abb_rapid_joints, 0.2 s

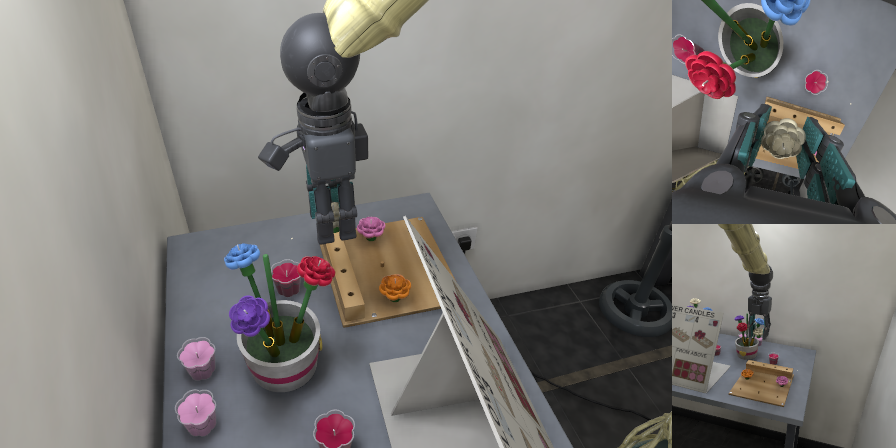R joints 154 7 -2 104 -7 -50 -4, 716 -292 180, -1 0 -100, 6 -100 0, 44. Torso joints 459. Camera 777 293 671, -8 -75 -65, -99 15 -4
MoveAbsJ [154.0,6.9,-1.9,104.3,-7.1,-50.1,-3.9], vmax, fine, tool0;
g_MoveTo 43.9;
Set_torso [459.4];

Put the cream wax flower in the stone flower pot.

MoveAbsJ [153.1,5.2,0.0,98.7,-5.6,-54.8,-2.7], vmax, fine, tool0;
g_MoveTo 40.1;
